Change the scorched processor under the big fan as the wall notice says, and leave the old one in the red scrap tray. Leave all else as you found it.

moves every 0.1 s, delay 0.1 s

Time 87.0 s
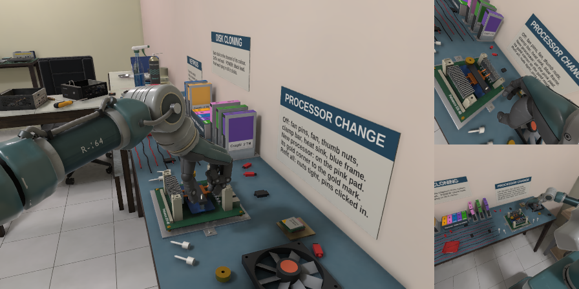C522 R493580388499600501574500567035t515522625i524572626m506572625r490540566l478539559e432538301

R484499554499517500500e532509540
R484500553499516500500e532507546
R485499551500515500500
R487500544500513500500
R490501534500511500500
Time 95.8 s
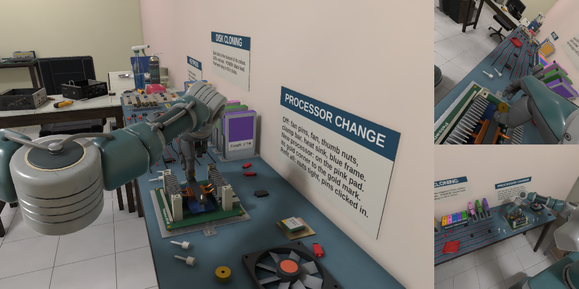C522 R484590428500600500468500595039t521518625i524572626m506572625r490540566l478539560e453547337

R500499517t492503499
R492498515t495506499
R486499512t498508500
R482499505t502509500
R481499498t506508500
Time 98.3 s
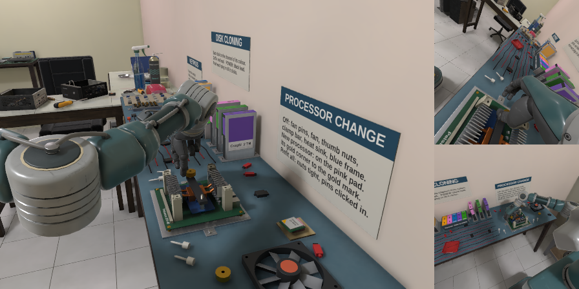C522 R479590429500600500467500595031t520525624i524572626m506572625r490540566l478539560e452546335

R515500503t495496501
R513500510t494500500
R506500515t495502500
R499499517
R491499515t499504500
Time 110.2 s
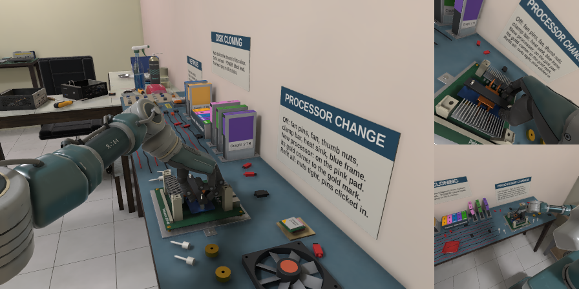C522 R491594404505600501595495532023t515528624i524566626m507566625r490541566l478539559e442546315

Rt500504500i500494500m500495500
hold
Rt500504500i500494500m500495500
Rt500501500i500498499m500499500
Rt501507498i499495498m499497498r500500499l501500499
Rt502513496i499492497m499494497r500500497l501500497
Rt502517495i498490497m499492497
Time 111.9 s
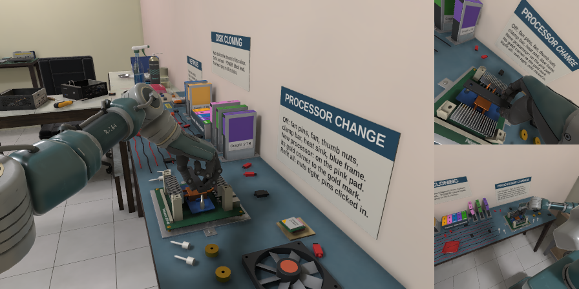C522 R491586403505600501595495532014t514532624i524561626m507561625r490541557l479540552e442543314

R506488471
R509494457501500500500t502516494r500501499l500501499
R511498448
R513500444501500500500
R513503444501500501500
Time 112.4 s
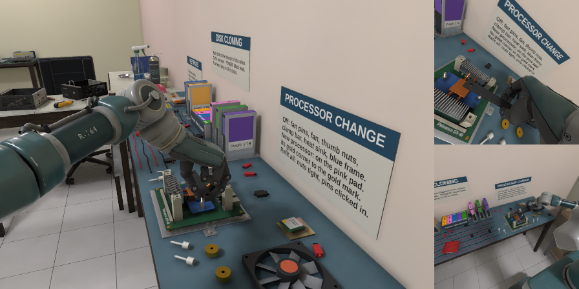C522 R495582384505600502595495532014t515532624i524560626m507561625r490543556l478542551e433539303

R513508446
R512517448501500500500
R511522451
R510524454501501500500
R507524465
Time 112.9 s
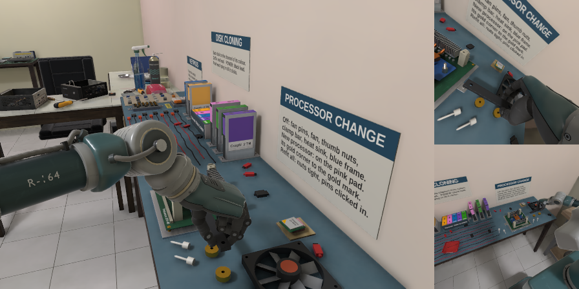C522 R503589357504600504595495532014t515532624i524560626m507561625r490543556l478542551e419534291

R504524479
R501522492
R500517498
R499510501
R498504501
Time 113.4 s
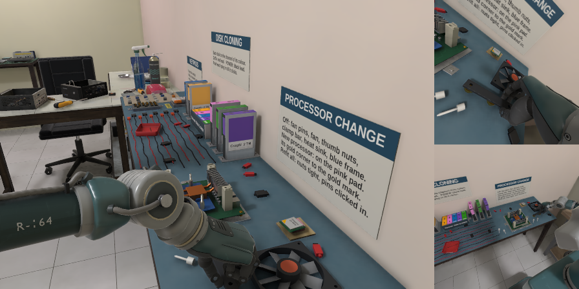C522 R505600349503600505595495531014t515532624i524560626m507561625r490543556l478542551e416534289

hold
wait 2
R499499501t501508498i499495499m500496499
Rt501500500i500499500m500499500
Rt500499500i500501500m500501500
Rt500499500i500502500m500502500
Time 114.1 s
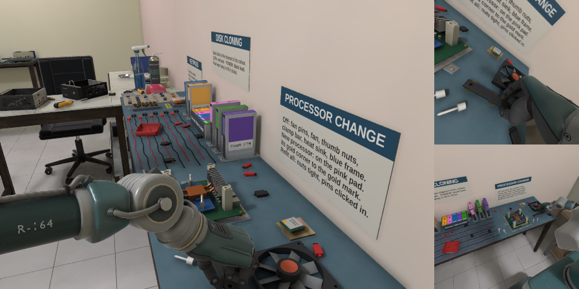C522 R505601349504600505595495531015t515531624i524561626m507562625r490543556l478542551e416535289

Rt500499500i500503500m500503500
Rt500498500i500503500m500503500
hold
Rt500499500i500503500r500500503l500499504
Ri500502499r500499504l500499503
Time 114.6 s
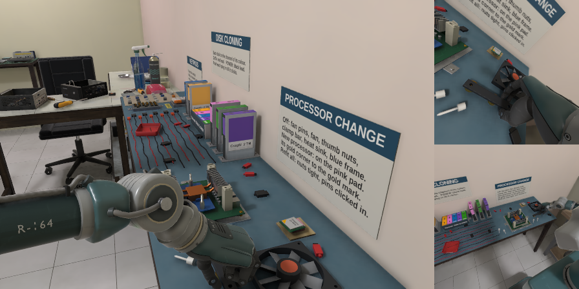C522 R505601349504600505595495531022t515528624i524565626m507565625r490543556l478542551e416535289

Rr500498507l501498505
R499496501l500500503
R499491501r500501503l500500503
R498483504500497500500i500499500r500500502l500500503
R496475509500493500500r500500502l500500502
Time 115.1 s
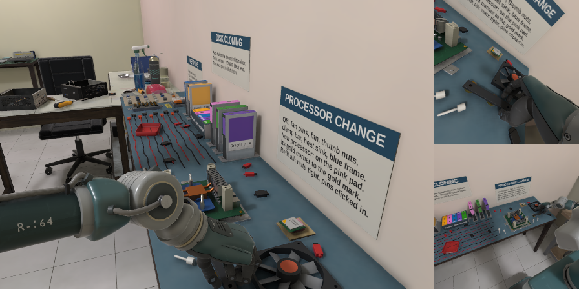C522 R505599349503600505595495531023t515528624i524567625m507566625r490541563l478540556e416534289

R494473519500487500500
R491477531499478499500r500499501l501500501
R490481540499471499500
R488483544499469500500e519502511
R488483545499468500500l500499501e521503514
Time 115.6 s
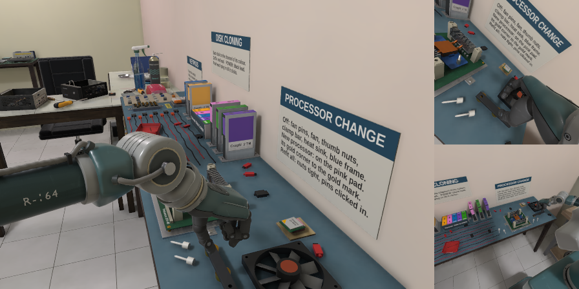C522 R502588361503600505581495558023t515528624i524566625m507566625r490540566l479540559e418535290

R488483545499468499500
R487487545499468499500
R487490545499468500500
R487494546499468500500
R487497547499468500500
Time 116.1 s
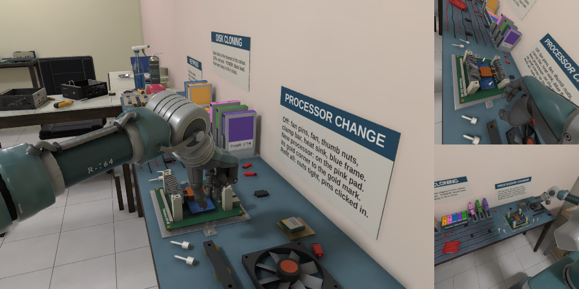C522 R495581383501600504538496593023t515528624i524566625m507566625r490540566l478539560e431537300

R487499547500468499500
R487499546500469499500e529507539
R489500541499472499500e526504539
R490500535499477500500e521503535
R492502525500484500500
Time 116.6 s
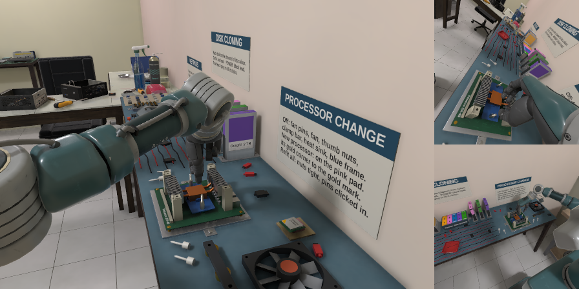C522 R489580406499600503483497599023t515528624i524566625m507566625r490540566l478539560e446541319

R495503514500491500500
R498504505500496500500
hold
hold
hold
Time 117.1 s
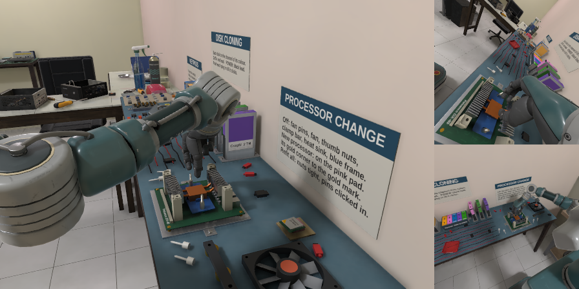C522 R487582413499600503467497594023t515528624i524566625m507566625r490540566l478539560e449543327

R498503501t500497500i500503500m500503500
R498507500t500491500i500509500m500509500
R499510500t500487500i500513500m500513500
R499510500500500499500
R499511501
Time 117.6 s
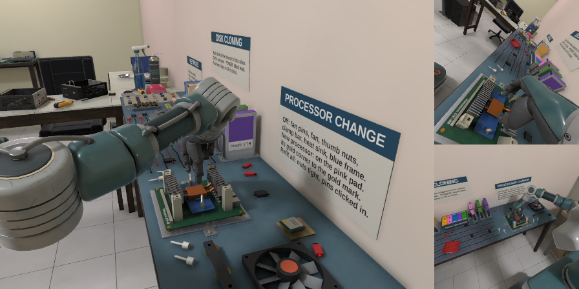C522 R487585413499600503468497595043t514518624i524576625m507576625r490540566l478539560e449544327

R499511500
R499511500
R499511501
R498511501
R498512501
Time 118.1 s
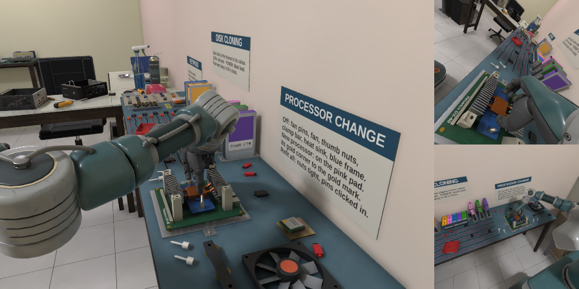C522 R487591413499600503468497595050t514514624i524579625m507579625r490540566l478539560e449546327

R499511500
R499510500
R499506501m500501500
R498503501
R498500501m500502500
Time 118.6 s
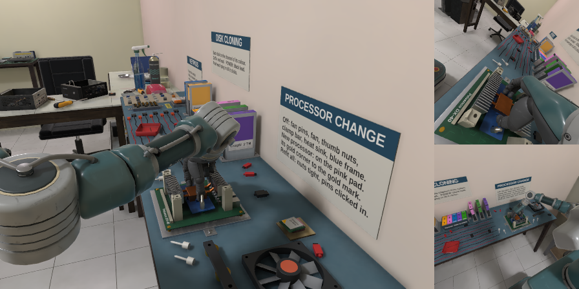C522 R488596413499600503468497595049t514514624i524579625m506578625r490540566l478539560e448549327

hold
Rt501503500i499497500m500498500
Rt501505500i499495500m500495500
Ri500495500
Rt500504500i500496500m501495500
Rt500499500i500496500m500498500
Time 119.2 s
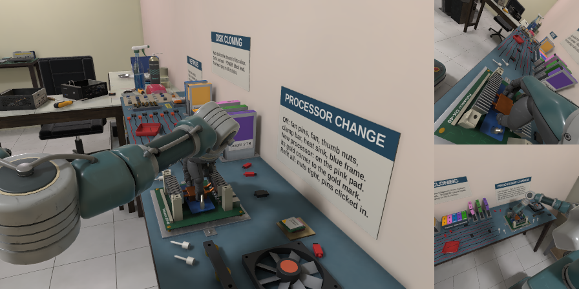C522 R487596413499600503468497595040t515518624i524574625m506574625r490540566l478539560e448549327

Rt500502500i500499500
Rt500509499i500498500m500497499r500501499l501500498
Rt501516497i499495499m500494498r500500497l501500497
R499499500t501517497i499493499m500493498
R499495500t501517496i499491498m500490497r500500497l501500497
R499489501r500500497
R499478501r500500497l501500498e503490501
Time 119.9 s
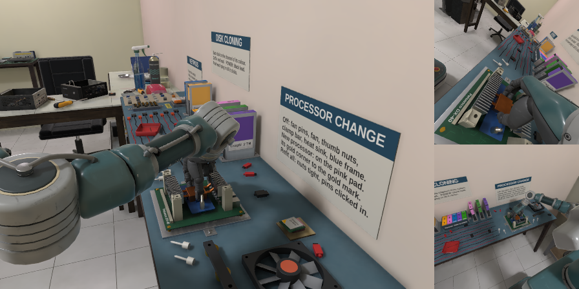C522 R487595413499600502467497595037t515521624i523573625m506573625r490540562l479539556e448549327

R498467502r500500497l500500498e504485501
R498459506
R498458513r500501497l500500498
R498463527
R498471540
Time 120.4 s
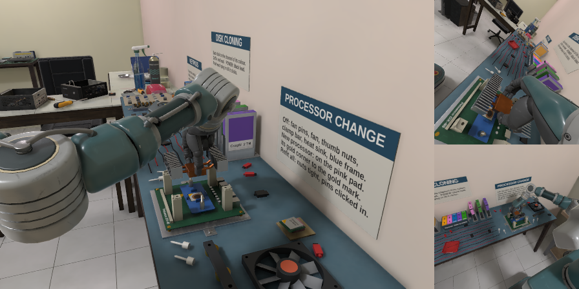C522 R487579417499600503468497595037t515520624i523572625m507572625r491540558l479539553e450542328

R498475549r499501499l500501499
R498475552e514487543
R498475552e512484545
R497476551r500501499l500501499e509484545
R497480548
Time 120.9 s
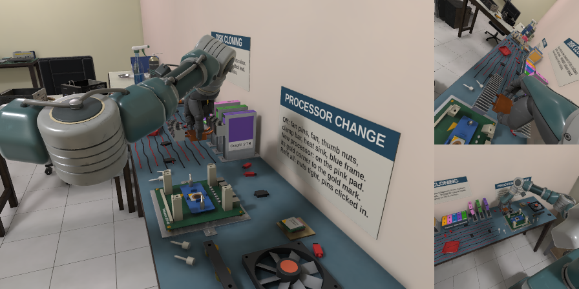C522 R487567442499600502467497595037t515520624i523572625m507572625r490541557l479540552e457536348

R498486543
R498498533
R498511522
R499526511
R499535504
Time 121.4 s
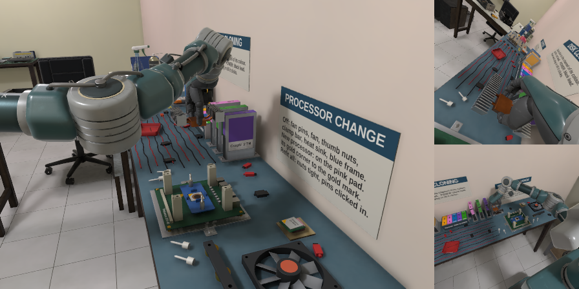C522 R486567459499600502468497595037t515520624i523572625m507572625r490542556l478541551e458534366

R499540501e498519499
R499540500e497519498
R498539500e497520500
R498539500e496521501
R498537500e496519502
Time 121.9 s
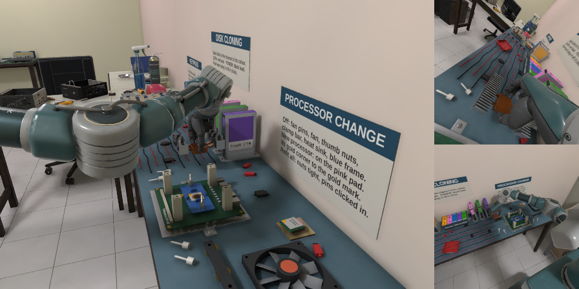C522 R486588459499600503468497595037t515520624i523572625m507572625r490542556l478541551e457544366

R499532500e496516503
R499522501e497511504
R498513501e498507503
R498504501
R498500500
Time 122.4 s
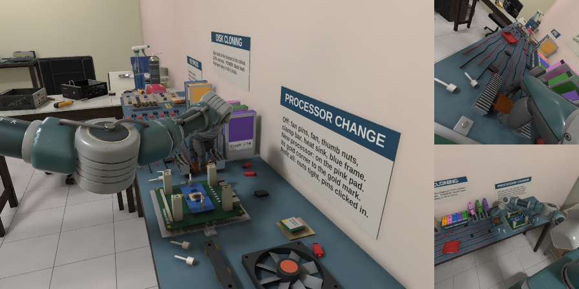C522 R486602460499600503468497595037t515520624i523572625m507572625r490542556l478541551e456551366

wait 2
R499500500t501509499i500496500m499496499
Rt500499500i500499500m500499500
Ri500501500m500501500
Rt500499500i500502500m500502500
Rt500499500i500502500m500502500
Rt500498500i500503500m500503500
Rt500496500i500504500m500505500r500499504l500500502
Rm500504500l500499503
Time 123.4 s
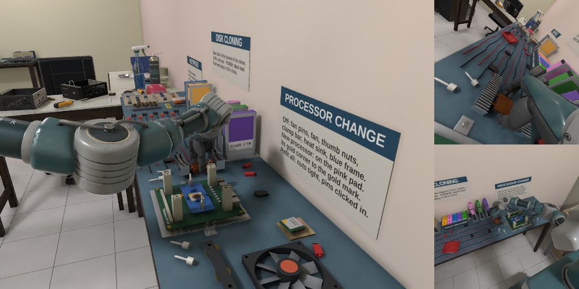C522 R486602459499600503468497595044t515517624i524576625m506576625r490542556l478541551e456551367

Ri500502500r500497504l501498506
Rr500499505
R498497500i500501500l501500504
R498492500r500501503l500500502
R499483500r500500502l500500502
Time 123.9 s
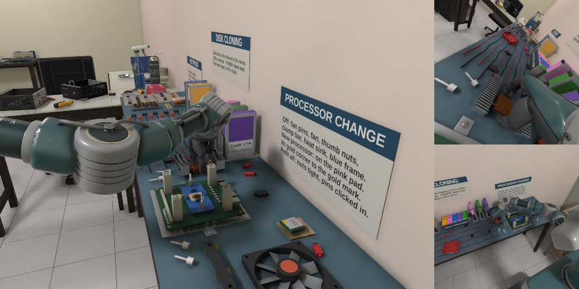C522 R486602459499600503468497595050t515514624i524579625m506579625r490540564l479539558e456551366

R499473500500501500500r500500502
R499467496500506500500
R499464489500514500500
R499468481500521500500e502481466
R499475477500526500500
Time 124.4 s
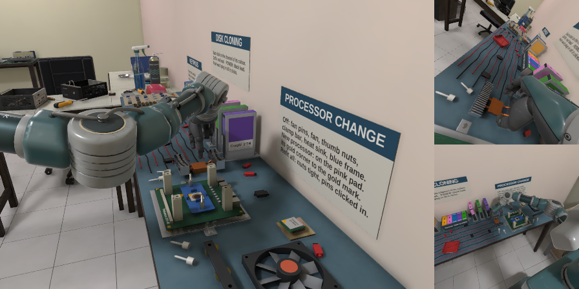C522 R486587456500600503480497598050t515514624i524579625m506579625r490540566l479539560e457546361

R499484474500528500500
R498490473500529500500
R499493472500529500500
R499496471500530500500
R499499469500530501500
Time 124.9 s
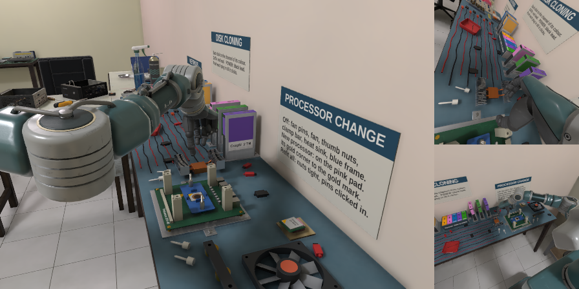C522 R487581442502600502529497596050t515514624i524579625m506579625r490540566l479539560e455538341

R499499469500530501500e491492473
R499500469500529500500
R499499470500529500500
R499500470500529500500
R499499470500530501500
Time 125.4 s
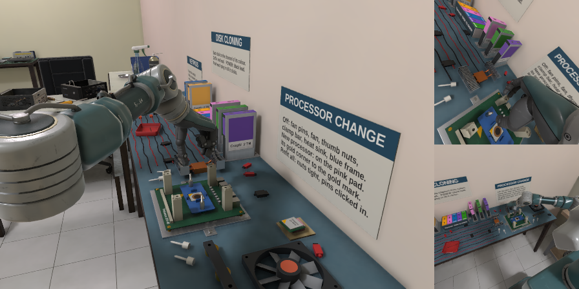C522 R487580426502600502573497568050t515514624i524579625m506579625r490540566l479539560e451536328

R499500472499527501500
R499501476499523500500
R499502484499516500500
R499504491500509500500
R499504497500504500500
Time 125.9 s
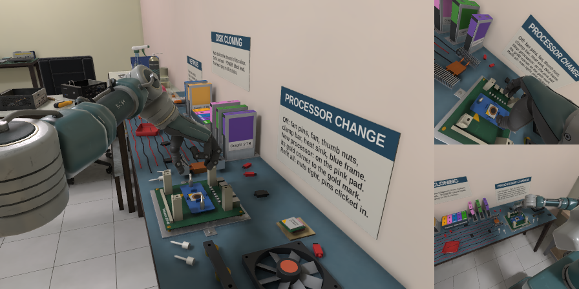C522 R487581414502600500594498534050t515514624i524579625m506579625r490540566l479539560e448536323

hold
hold
hold
hold
R499504500t500495500i500505500m500505500
R499510500
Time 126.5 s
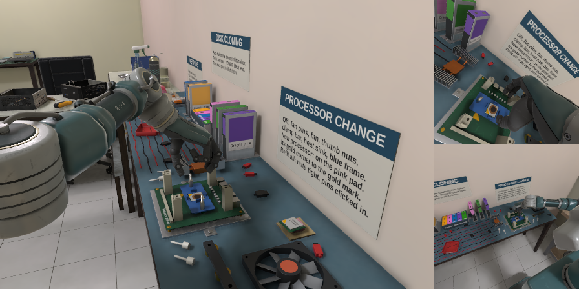C522 R487582413502600500595498532050t515514624i524579625m506580625r490540566l479539560e448537323

R499520500e499506500
R499526500t500499500m500501500e499506500
R499527500e499508501
R499523500e499509501
R499518500e499508501
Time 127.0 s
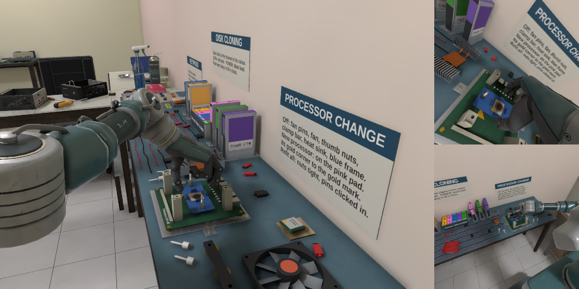C522 R488593413502600500595498532059t515510624i524584625m506584625r490540566l479539560e448539323

R499513501e499508501
R499506501
hold
hold
hold
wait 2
